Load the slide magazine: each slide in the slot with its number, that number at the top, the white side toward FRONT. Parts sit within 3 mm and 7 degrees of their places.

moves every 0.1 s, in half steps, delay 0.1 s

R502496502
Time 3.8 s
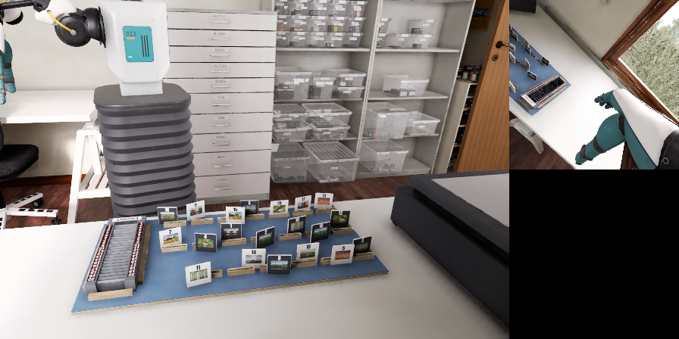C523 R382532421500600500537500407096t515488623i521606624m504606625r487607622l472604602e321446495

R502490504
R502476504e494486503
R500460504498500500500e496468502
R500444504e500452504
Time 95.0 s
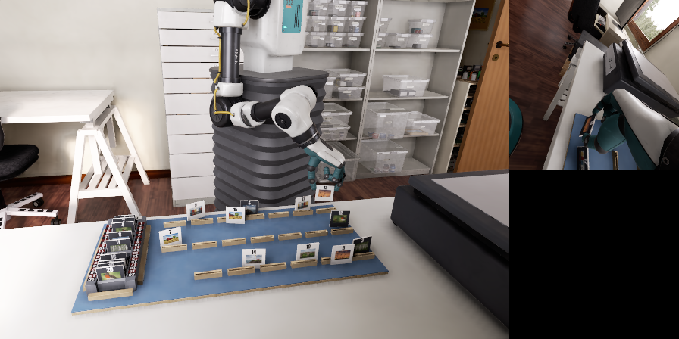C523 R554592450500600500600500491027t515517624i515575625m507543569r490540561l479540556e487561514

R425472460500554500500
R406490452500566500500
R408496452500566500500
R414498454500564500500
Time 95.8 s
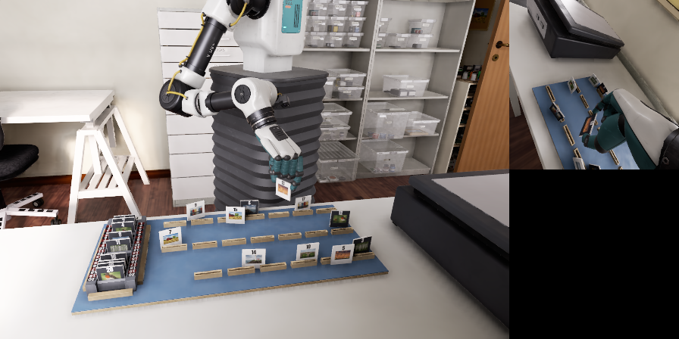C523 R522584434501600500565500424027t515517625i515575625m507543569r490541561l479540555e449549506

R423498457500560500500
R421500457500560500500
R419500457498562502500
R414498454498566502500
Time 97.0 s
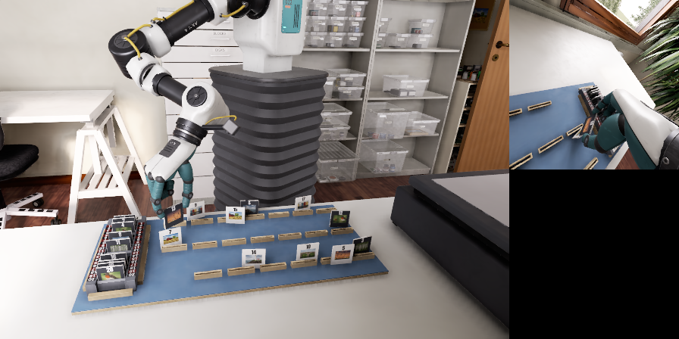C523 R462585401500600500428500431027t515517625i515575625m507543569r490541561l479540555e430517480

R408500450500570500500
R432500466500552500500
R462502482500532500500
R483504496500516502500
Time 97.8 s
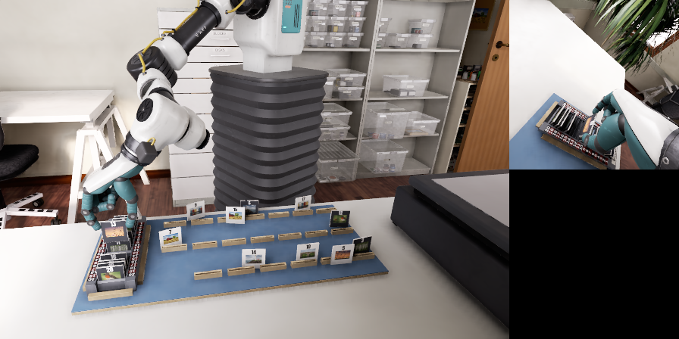C523 R439586389500600500402500481027t515517625i515575625m507543569r490541561l479540555e442526473

hold
hold
hold
Rt499504499m500501499
hold
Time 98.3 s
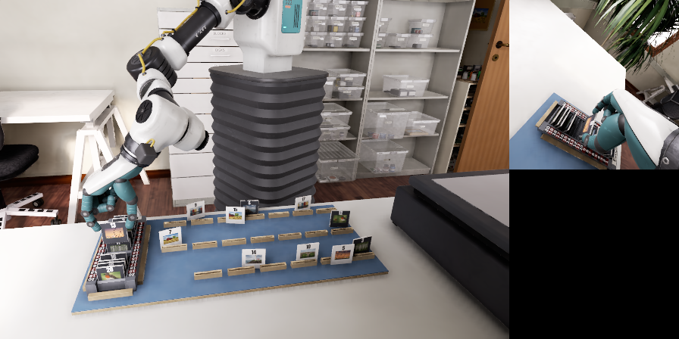C523 R439587389500600500402500481027t515517625i515575625m507543569r490541561l479540555e442526473

R502496502
R504496502
hold
hold
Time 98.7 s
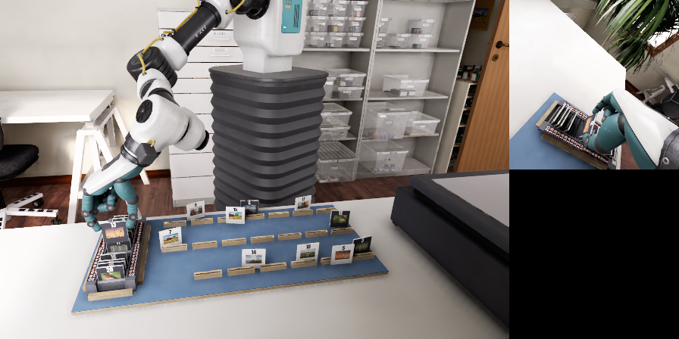C523 R439587389500600500402500481028t514517624i515575625m507544568r490541561l479540555e442526473

hold
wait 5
R498512500
R494526501
R496536502
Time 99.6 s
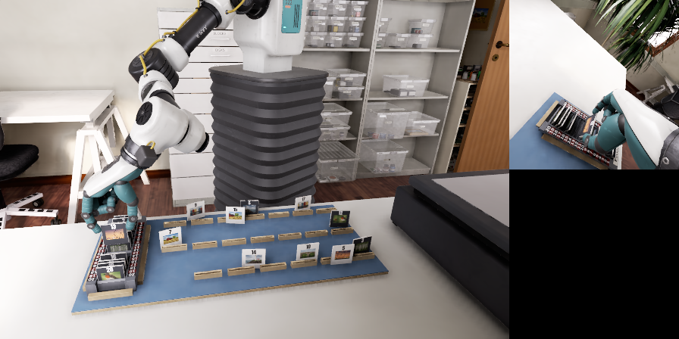C523 R439589389500600500402500481028t514517624i515575625m507544568r490541561l479540555e443527473

R500536502
R502536502
R502532502t501504500
R502522502
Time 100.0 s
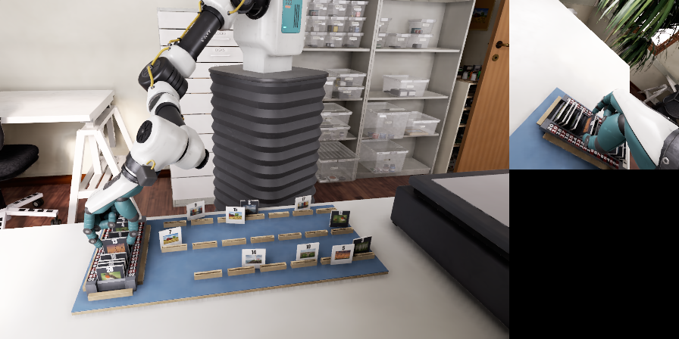C523 R438597389500600500402500481028t514517624i515575625m507544568r490541561l479540555e448533474

R502512502
R500502502
hold
hold
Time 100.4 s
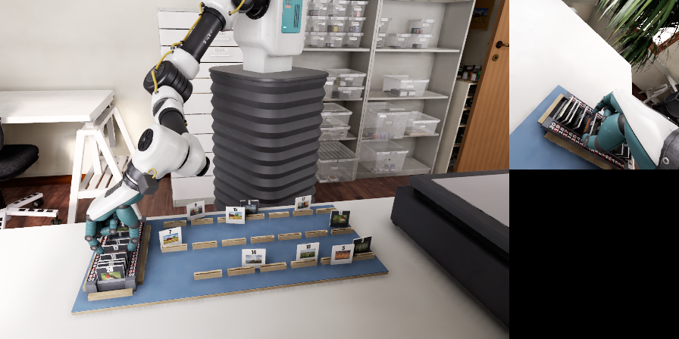C523 R438600389500600500402500481028t515517624i515575625m507544568r490541561l479540555e451535474

Rt500502500i500498500
R500494502t500501500i500501500
R500492502t500498500i500502500
R502486502t500496500i500504500
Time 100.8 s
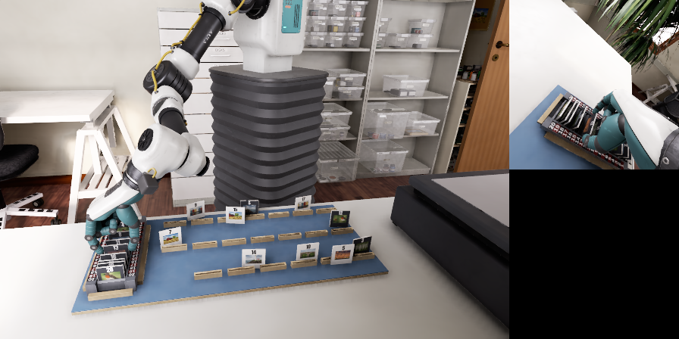C523 R438599389500600500402500481029t515516624i515576625m507544568r490541561l479540555e451535474

R502472502t500495500i500504500
R511458507500498500500t500497500i500504500m500500502r500500501l500500501
R550460528500488500500m500500504r500500502l500499502
R591472554500474500500m500499505l500498503
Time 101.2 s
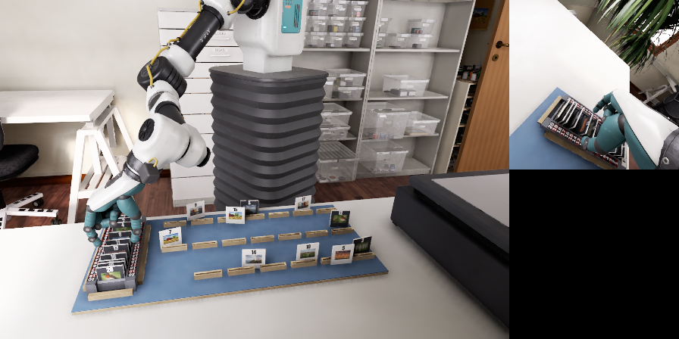C523 R440594390500600500402500479035t515512624i515581625m507544569r490541562l478540556e448532474

R614486567500458500500r500500502l501499503
R623492570500446500500r500500502
R623494570500434500500m500500501r500500502
R621496569502424500500r500500502l500500501
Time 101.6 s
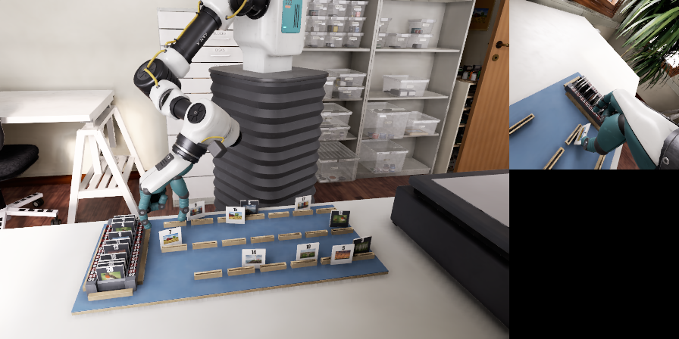C523 R463591403500600499414499449035t515512624i515581625m507543573r490541564l479539559e442535484

R616498565502414500500
R614498561500408498500
R605498558500406498500
R597498553500408500500
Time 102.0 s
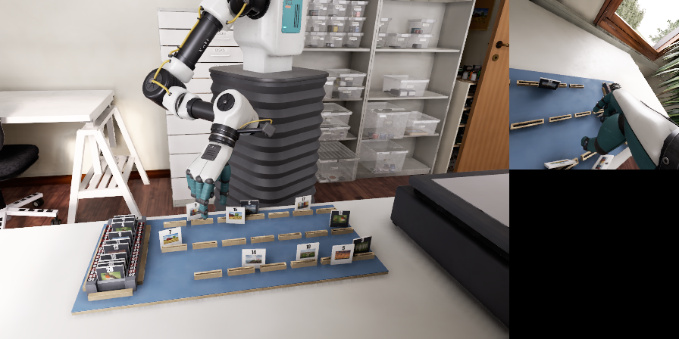C523 R487591417500600500459500409035t515512624i515581625m507543574r490541566l479539560e443542498

R590500550500406500500
R584500547500406498500
R575500542500412498500
R571498536500416498500
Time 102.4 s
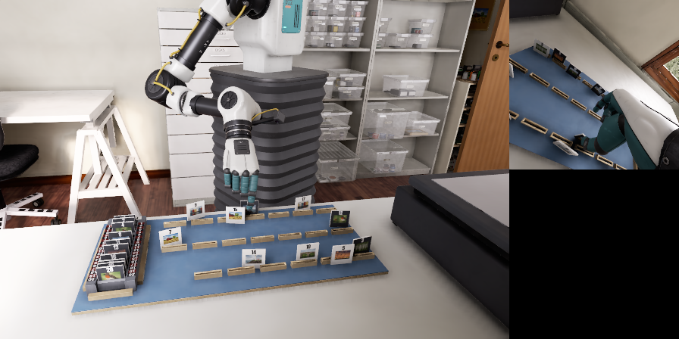C523 R504591427499600500524500403035t515512624i515581625m507543574r490541566l479539560e441544507

R564498533502420500500
R558498530502424500500
R556498528500426498500
R554500528500428498500
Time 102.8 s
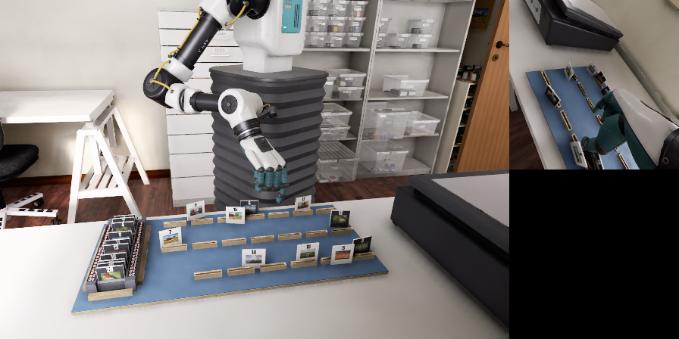C523 R517591434499600500572500430035t515512624i515581625m507543574r490541566l479539560e441543505

R551500526502428500500
R549498525502428500500
R549498525502428500500
R549498527502426500500
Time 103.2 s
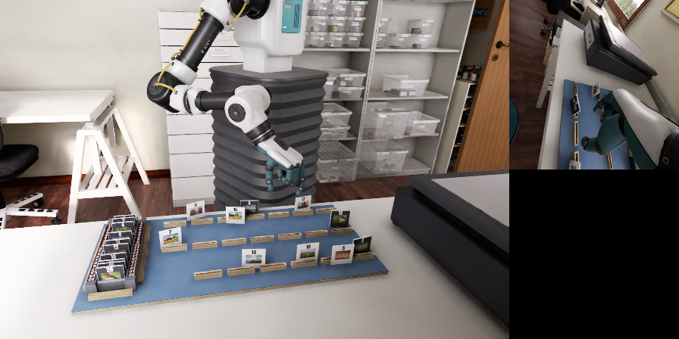C523 R527591439500600499597500475035t515512624i515581625m507543574r490541566l479539560e445544499

R549500527502424500500
R547500523500428500500
R538502518500442498500
R526506513502460500500
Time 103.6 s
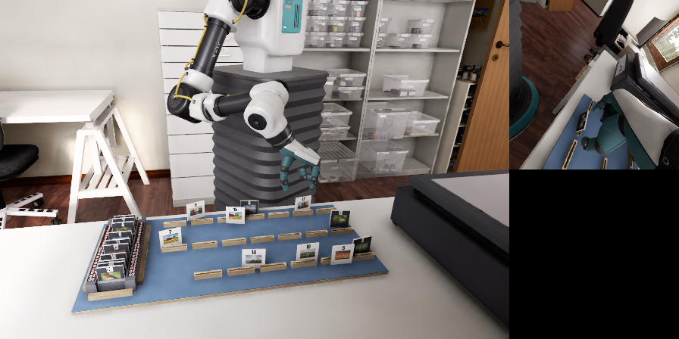C523 R536592444500600499597500526035t515512624i515581625m507543574r490541566l479539560e460551495

R513508507502480500500
R508508501
R504506500
R504502500
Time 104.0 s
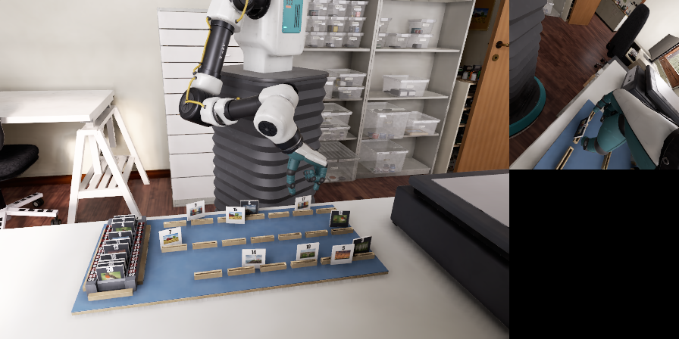C523 R539594445500600500592499539035t515512624i515581625m507543574r490541566l479539560e468554494

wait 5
R500498500
hold
hold
hold
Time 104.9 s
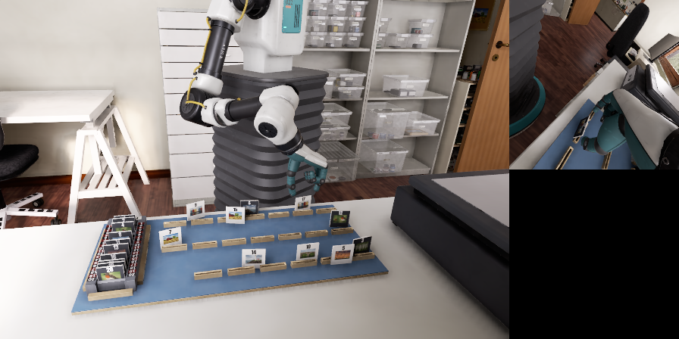C523 R539594445500600500592500538035t515512624i515581625m507543574r490541566l479539560e468554494

R500514502
R500530502
R500532504
R502522502t500505500i500495500
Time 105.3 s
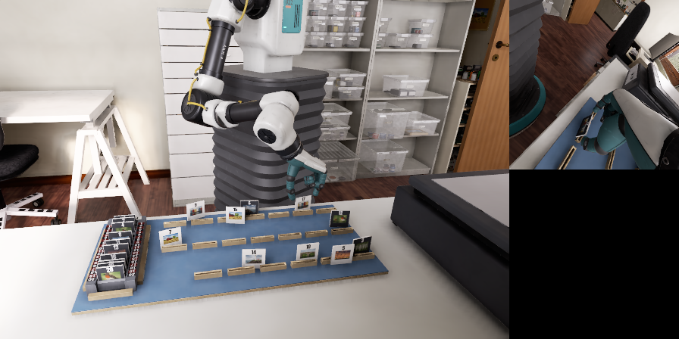C523 R539598445500600500592499538035t515512624i515581625m507543574r490541566l479539560e469554495

R502510502
Ri500495500
R500498502t500504500i500497500
Ri501496500
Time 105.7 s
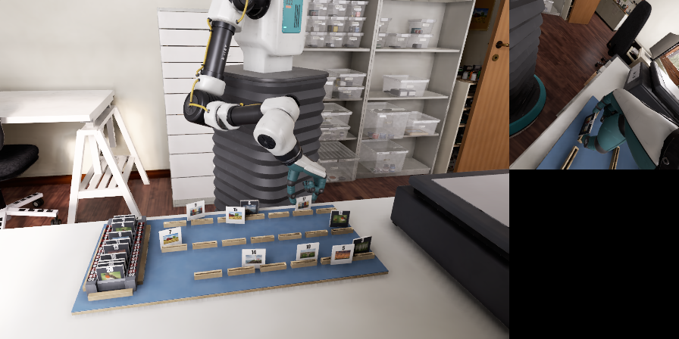C523 R539600445500600500592499538029t515516624i515576625m507543574r490541566l479539560e471555496

Rt501504499i501495499m500500497r500500497l500500498
R500494500t501504499i501494499
R502478500m500500497r500500497l501500497
R500460500500504502500t500505500i500496500m500500497r500500497
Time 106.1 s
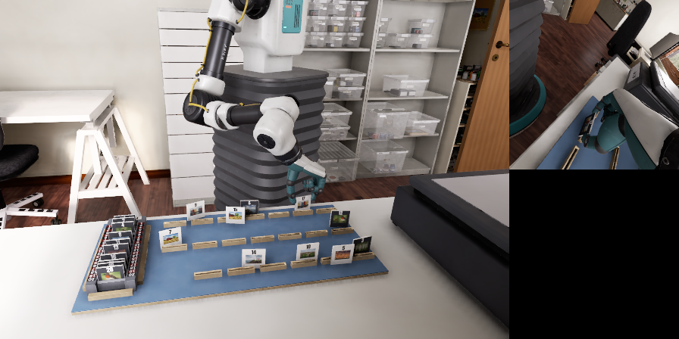C523 R539600445500600500592500538027t515517624i515575625m507543571r490541563l478539558e470555496

R489448493498522502500l500501498
R476444485500542500500
R465454478500560498500
R461470476500568498500
